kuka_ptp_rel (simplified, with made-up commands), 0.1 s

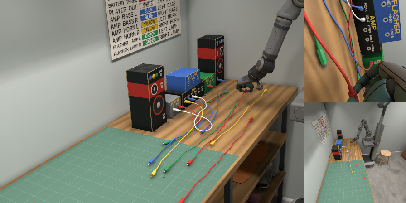R joints -4 22 8 139 58 -38 -67, 434 -25 50, 6 -51 -86, 100 6 4, 3, tips 14 28 90, 15 48 92, 6 37 54. Torso joints 546. Base. Camera -145 1584 664, 54 -77 -35, -83 -55 -7

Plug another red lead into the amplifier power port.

GRIP(0.0)
